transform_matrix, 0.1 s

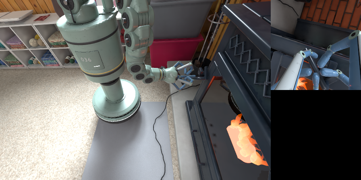R 110 567 608, -25 92 -30, 57 39 72, 9, tips 0 0 192, 15 -5 133, 9 13 133, -9 13 133, -15 -5 133. Camera 644 324 1130, -63 -13 -77, -9 99 -10
matrix: -0.782 0.570 -0.253 0.110 -0.014 0.390 0.921 0.567 0.624 0.723 -0.297 0.608; gripper: 0.009; thumb: 0.000 0.000 0.192; index: 0.015 -0.005 0.133; middle: 0.009 0.013 0.133; ring: -0.009 0.013 0.133; little: -0.015 -0.005 0.133

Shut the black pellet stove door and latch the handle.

matrix: -0.821 0.521 -0.232 0.128 0.000 0.408 0.913 0.572 0.571 0.750 -0.335 0.593; gripper: 0.010; thumb: 0.000 -0.002 0.193
